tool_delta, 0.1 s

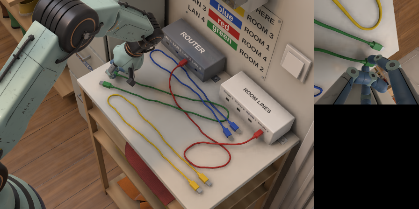R -127 1116 912, -40 90 16, -83 -43 36, 21, tips 0 28 103, 12 4 147, -14 5 148. Base. Camera 1149, 0 82 58, 100 0 0

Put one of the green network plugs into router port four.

R501504488500492517485t500500499i488498495m511498495 B500500500
